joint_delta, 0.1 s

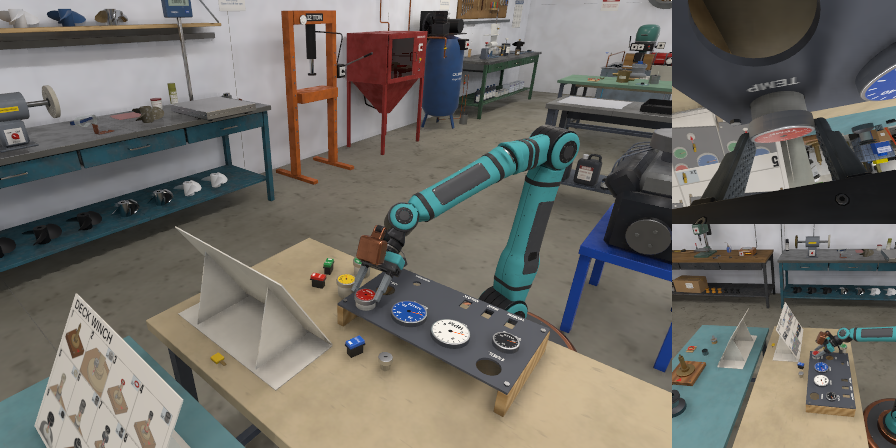R joints 24 -12 122 46 32 -61, 642 -170 947, 77 7 -64, -9 100 0, 58. Base. Camera 1383 393 1603, -67 -60 -44, -66 75 -1

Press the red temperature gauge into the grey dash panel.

R499501506508495491490 B500500500
